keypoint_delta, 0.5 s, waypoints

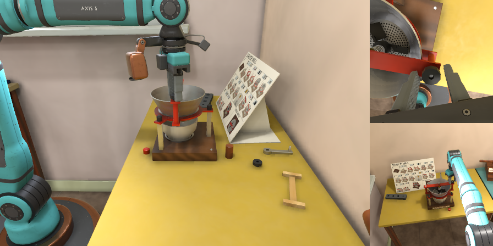R -32 230 673, 0 100 0, 38 0 -92, 40. Base. Camera 455, -1 43 90, 100 2 0

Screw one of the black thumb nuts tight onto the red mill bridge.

R500500501462499443536500558 B500500500
